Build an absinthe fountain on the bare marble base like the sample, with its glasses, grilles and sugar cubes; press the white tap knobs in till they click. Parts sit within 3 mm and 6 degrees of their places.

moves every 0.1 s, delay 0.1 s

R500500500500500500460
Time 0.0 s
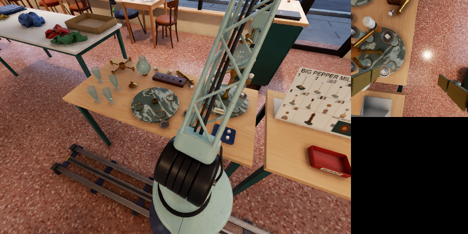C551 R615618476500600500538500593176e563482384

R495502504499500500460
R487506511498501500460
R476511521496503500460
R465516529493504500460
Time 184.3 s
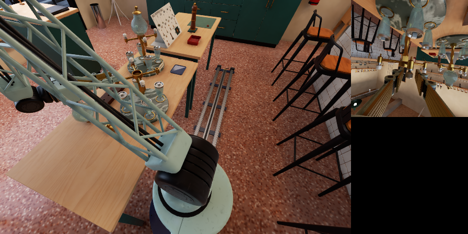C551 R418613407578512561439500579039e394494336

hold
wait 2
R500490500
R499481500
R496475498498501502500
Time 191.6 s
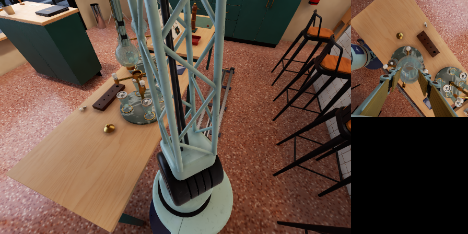C551 R442571421498600500461499592056e489442324

R512507498
R504506499
R501502499500500499500
hold
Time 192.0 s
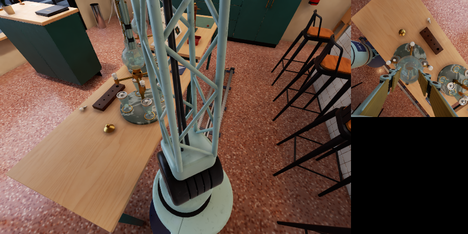C551 R447574421500600499461501592056e491441322

hold
hold
R499501500
R499503500
R499505500
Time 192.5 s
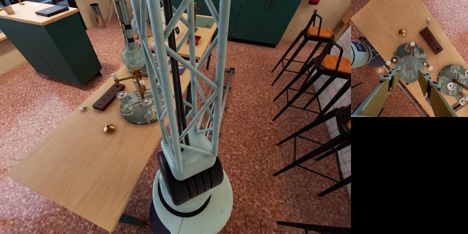C551 R447574420500600500461500592056e491441322

R500505500
R500505500
R500505500
R500505499
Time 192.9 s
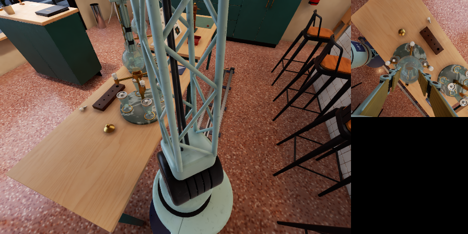C551 R447577421500600500461500592056e491441323

R500505499
R500504500
R500504501
R500504500
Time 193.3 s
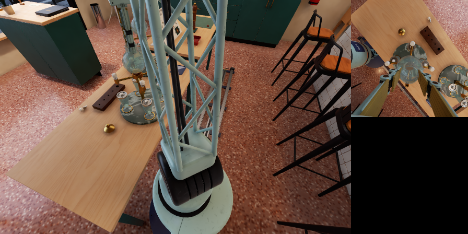C551 R447579420500600500461500592056e490442324

R500504500
R500502500
hold
hold
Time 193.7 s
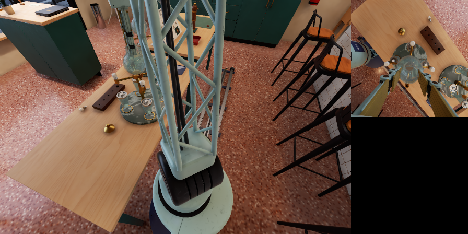C551 R447581420500600500461500592056e490442325

R500501500501500500512
hold
hold
hold
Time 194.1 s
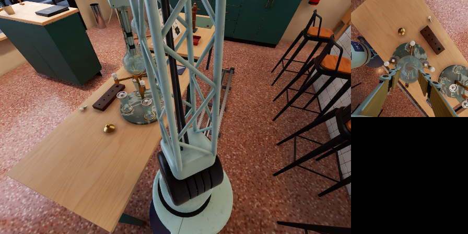C551 R447581421500600500461500592062e490442325

hold
hold
R500490500
R499481499500501500500
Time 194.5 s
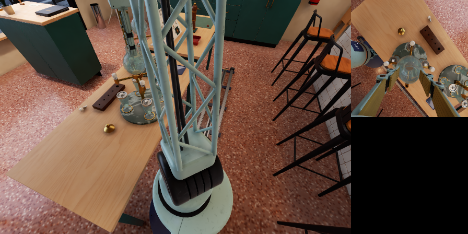C551 R447581420500600500461500592069e490442325

R495476497500503500500
R487480496499505500471
R473488491499509500500
R461495487500513500500
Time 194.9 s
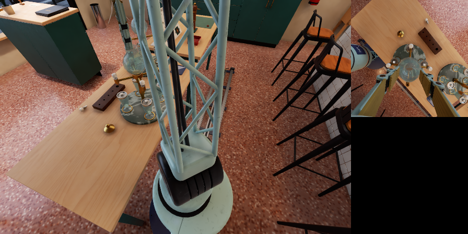C551 R443572419500600500466500594069e491441321

R453501482500517500500
R450503482500520501500
R451505483499522502500
R452507484499523502500
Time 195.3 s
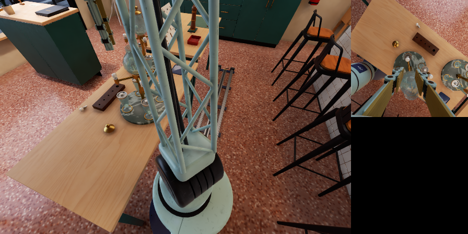C551 R425572412502600501491499600040e485442321

R455513487499524502500
R457518489500525502500
R460523492500526502500
R462526493499526502500
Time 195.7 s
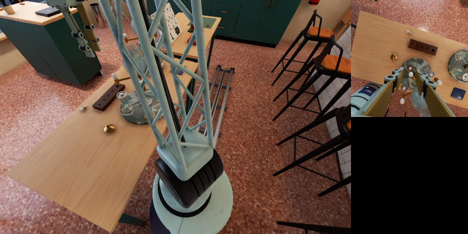C551 R406578407502600501525499597040e476444324

R464530496499526502500
R466532498500526502500
R468533498500526502500
R470533499500527502500
